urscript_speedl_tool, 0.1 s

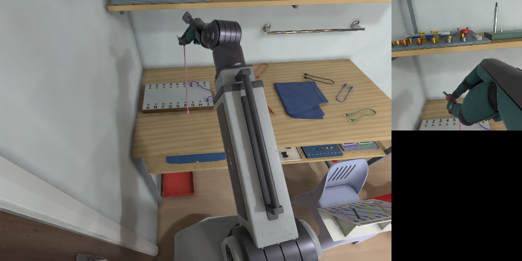R -45 327 635, -66 67 33, 26 -21 94, 0, tips 16 42 122, 16 63 122, 6 33 74, -8 29 66, -17 30 59. Base. Head -5 53. Camera 1606, 0 80 60, 100 0 0

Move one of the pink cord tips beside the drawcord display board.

speedl(in_tool([-0.050, -0.016, 0.046, -0.01, -0.04, -0.02]), a=5)
rq_move(255)
set_thumb([0.000, 0.000, 0.000])
set_index([0.000, 0.000, 0.000])
set_middle([0.000, 0.000, 0.000])
set_ring([0.000, 0.000, 0.000])
set_little([0.000, 0.000, 0.000])
set_base([0.000, 0.000, 0.00])
set_head([0.00, 0.00])
